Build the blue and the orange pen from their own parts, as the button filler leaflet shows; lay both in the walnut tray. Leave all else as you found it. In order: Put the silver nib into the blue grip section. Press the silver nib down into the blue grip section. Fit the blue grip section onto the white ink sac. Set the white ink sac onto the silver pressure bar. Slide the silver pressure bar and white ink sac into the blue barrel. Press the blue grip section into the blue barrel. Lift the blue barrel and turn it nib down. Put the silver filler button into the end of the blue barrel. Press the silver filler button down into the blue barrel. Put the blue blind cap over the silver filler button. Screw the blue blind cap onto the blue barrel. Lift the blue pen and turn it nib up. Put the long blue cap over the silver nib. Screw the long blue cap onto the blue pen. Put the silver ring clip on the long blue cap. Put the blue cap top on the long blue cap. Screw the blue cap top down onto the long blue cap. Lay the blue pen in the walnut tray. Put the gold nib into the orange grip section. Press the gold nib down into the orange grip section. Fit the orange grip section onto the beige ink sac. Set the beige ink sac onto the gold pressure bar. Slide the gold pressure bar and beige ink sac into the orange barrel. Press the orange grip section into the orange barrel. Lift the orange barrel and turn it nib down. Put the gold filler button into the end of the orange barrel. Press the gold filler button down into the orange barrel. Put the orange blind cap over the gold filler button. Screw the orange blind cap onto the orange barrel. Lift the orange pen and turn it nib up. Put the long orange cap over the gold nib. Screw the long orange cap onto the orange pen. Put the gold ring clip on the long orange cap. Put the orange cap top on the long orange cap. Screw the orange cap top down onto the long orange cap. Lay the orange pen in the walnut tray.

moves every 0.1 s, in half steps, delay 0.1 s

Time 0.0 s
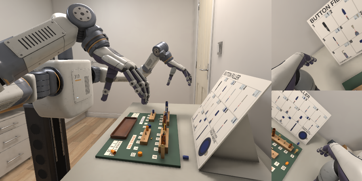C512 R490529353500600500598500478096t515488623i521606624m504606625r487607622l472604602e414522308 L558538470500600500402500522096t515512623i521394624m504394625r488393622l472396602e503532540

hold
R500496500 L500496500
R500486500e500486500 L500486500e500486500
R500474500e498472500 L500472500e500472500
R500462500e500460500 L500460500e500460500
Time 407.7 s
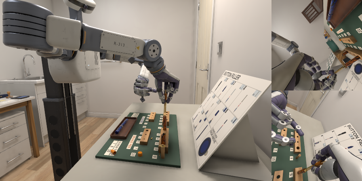C512 R527544402504600501574497567000t515539624i524555625m506554625r490542559l479541553e439485343 L515540426561500421579500561030t515476624i524431626m506431625r490460566l478461560e515502553

R500504500
hold
hold
R500508500
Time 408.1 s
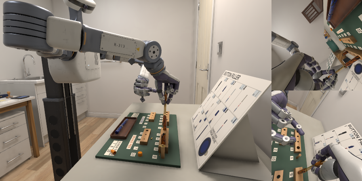C512 R527545402504600501574497567000t515539624i524555625m506554625r490542559l479541553e439485343 L515540426561500421579500561030t515476624i524431626m506431625r490460566l478461560e515502553

R500518500e504496503
R500532500e504502501
R500538500
R500542500
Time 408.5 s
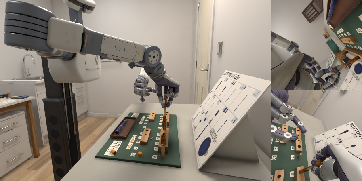C512 R527549402504600501574497567000t515539624i524555625m506554625r490542559l479541553e440485343 L515540426561500421579500561030t515476624i524431626m506431625r490460566l478461560e515502553

R500538500
R500530500
R500520500
R500512500
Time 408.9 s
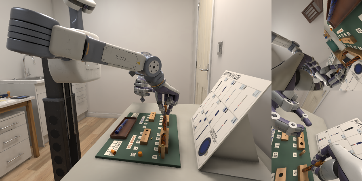C512 R527557402503600501574497567000t515539624i524555625m506554625r490542559l479541553e440488343 L515540426561500421579500561030t515476624i524431626m506431625r490460566l478461560e515502553

Rt500503499
Rt500501500i500499500m500499500
Rt500499500i500501500m500501500
Rt500497500i500503500m500504500
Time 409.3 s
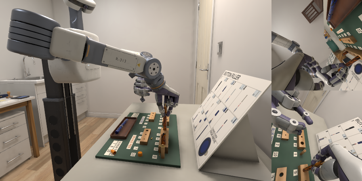C512 R527558402504600501574497567001t515538624i525555625m506554626r490542559l479541553e441489344 L515540426561500421579500561030t515476624i524431626m506431625r490460566l478461560e515502553

Rt500495500i500505500m500506500
Rt500490500i501511500m500512500r500499503l500499502
Rt500492500i499508500m500509500r500498503
Rm500505500r500498504l501498503
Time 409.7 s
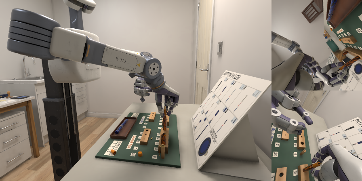C512 R527558402504600501574497567017t515531624i525563625m506563625r490541561l479541554e441489344 L515540426561500421579500561030t515476624i524431626m506431625r490460566l478461560e515502553

Rr500499503l501498503
hold
Rr500500502l500500502
R500500500500502502500m501499500
R500496500500504502500r500501502l500500501
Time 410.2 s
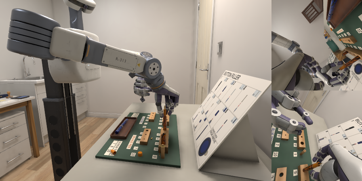C512 R527558402504600501574497567023t515528624i524566625m506566625r490540564l479539558e441489344 L515540426561500421579500561030t515476624i524431626m506431625r490460566l478461560e515502553

R502488500500512502500l500500501
R502482500499522504500
R500482500499522504500
R500486500500518502500
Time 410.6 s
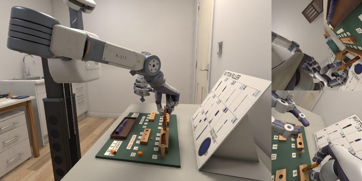C512 R527555402501600501581499559022t515528624i524566625m507565625r490540566l479539559e441487344 L515540426561500421579500561030t515476624i524431626m506431625r490460566l478461560e515502553

R500492500500512502500
hold
hold
hold
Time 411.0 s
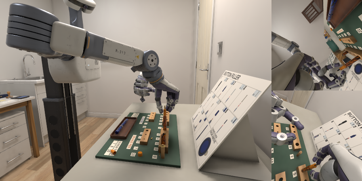C512 R527553402500600500585500553022t515528624i524566625m507565625r490540566l479539559e441486343 L515540426561500421579500561030t515476624i524431626m506431625r490460566l478461560e515502553

R500500502
R499500504
R499500504
R499500504
hold
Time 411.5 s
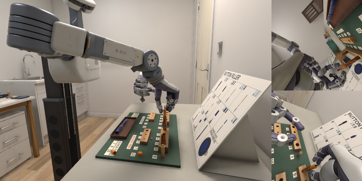C512 R527553403500600500585500553022t515528624i524566625m507565625r490540566l479539559e441486344 L515540426561500421579500561030t515476624i524431626m506431625r490460566l478461560e515502553

hold
hold
Rt500505500i500496500m500495500
hold
Rt500505500i500496500m500495500
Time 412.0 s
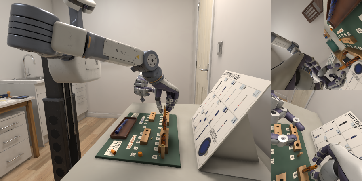C512 R527553403500600500585500553016t515531624i524563625m507562625r490540566l479539559e441486344 L515540426561500421579500561030t515476624i524431626m506431625r490460566l478461560e515502553

Rt500504500i500496500m500495500
Rt500504500i500496500m500495500
Rt500504500i500496500m500494500
Rt499500500i500496500m500499500
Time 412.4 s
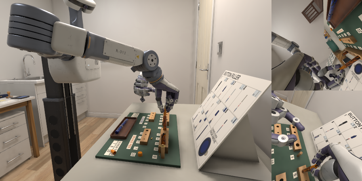C512 R527553403500600500585500553008t515535625i524559625m507557626r490540566l479539559e441486344 L515540426561500421579500561030t515476624i524431626m506431625r490460566l478461560e515502553

Rt500499500i500496500
Ri500495500
Ri500495500
Rt500503499i500499500m499498499
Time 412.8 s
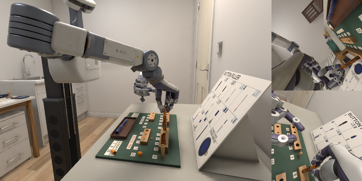C512 R527553403500600500585500553007t515533625i524554626m507557626r490540566l479539559e441486344 L515540426561500421579500561030t515476624i524431626m506431625r490460566l478461560e515502553

Rt501510497i499499499m499495498r500500499l500500499
Rt501513496i499498498m499494497r500500497l501500497
Rt501510497m500496498
Rt501509497i499495498m500495498r500500497l501501497
